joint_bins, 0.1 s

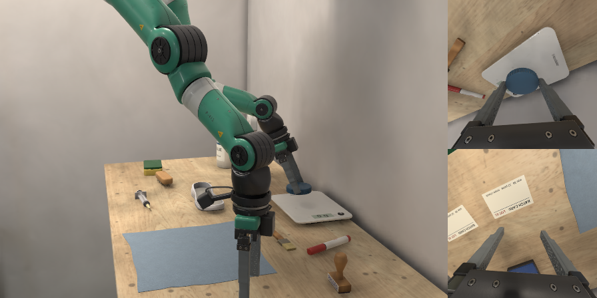R joints 26 44 11 0 -55 -26, 367 -383 83, 0 0 -100, 0 100 0, 80. L joints -2 5 73 -1 -53 3, 386 186 80, 42 0 -91, 0 100 0, 70. Torso joints 585. Base. Camera 532 -1181 545, -25 93 -25, 97 26 0

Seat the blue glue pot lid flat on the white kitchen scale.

128 127 131 128 126 128 255 128 128 128 128 128 128 203 128 127 128 128
